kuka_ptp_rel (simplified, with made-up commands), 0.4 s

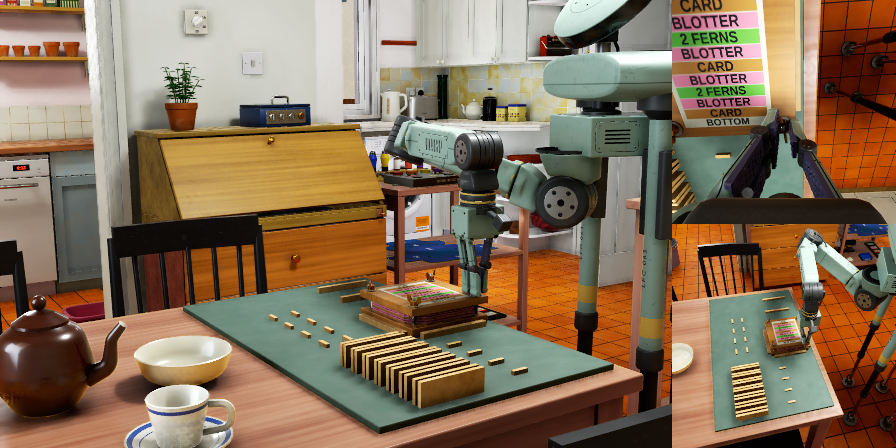R joints 36 108 -74 135 -66 88 -8, 480 187 837, 0 -1 -100, -95 -33 0, 12. Torso joints 542. Base. Camera 946 1600 1199, -14 -98 -16, -99 15 -2

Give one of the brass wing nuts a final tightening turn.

PTP_REL {A1 0.01, A2 0.14, A3 -0.02, A4 0.03, A5 0.09, A6 -0.10, A7 -0.04}
GRIP(0.4)
